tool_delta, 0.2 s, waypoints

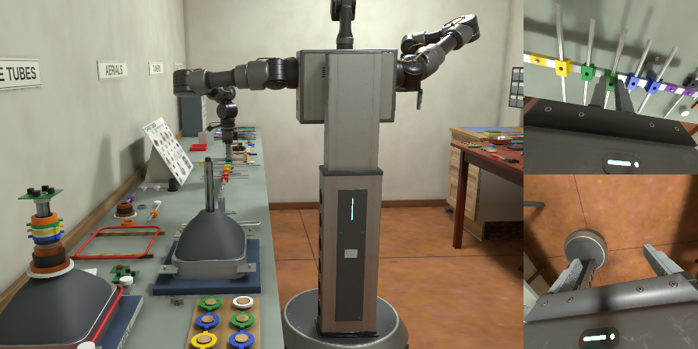R 668 204 2178, 1 100 0, 99 -1 13, 110. L -159 407 2101, 0 100 0, -2 0 100, 17. Base. Camera 516, 0 23 97, 100 2 0

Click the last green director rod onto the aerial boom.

R500500500 L501500509500500500483 B500500500
